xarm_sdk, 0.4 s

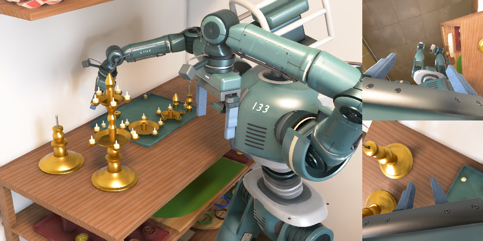R 359 -644 184, 39 -14 -91, -35 -94 0, 35. L 316 156 468, 0 0 -100, 0 -100 0, 110. Base. Camera 796 927 921, -41 -79 -45, -89 45 2
right.set_servo_cartesian([358.9, -644.1, 183.6, -179.9, -24.9, -20.4])
right.set_gripper_position(269)
left.set_servo_cartesian([316.3, 156.3, 468.3, 180.0, 0.0, 0.1])
left.set_gripper_position(850)
base.move(0.0, 0.0, 0.0)

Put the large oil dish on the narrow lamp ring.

right.set_servo_cartesian([271.6, -661.2, 136.0, -179.4, -24.8, -16.8])
left.set_servo_cartesian([316.2, 156.4, 468.3, 180.0, 0.0, 0.1])
